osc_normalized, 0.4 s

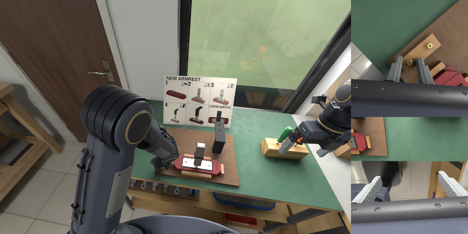R 335 -384 300, 0 0 -100, 0 -100 0, 110. L 396 92 39, 24 20 -95, 64 -77 0, 28. Base. Camera 53 4 718, 70 5 -71, 6 -100 0

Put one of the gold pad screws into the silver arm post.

[0.000, 0.000, 0.000, 0.000, 0.000, 0.000, -1.00, 0.002, 0.001, -0.002, 0.000, 0.000, 0.000, 1.00, 0.000, 0.000, 0.000]
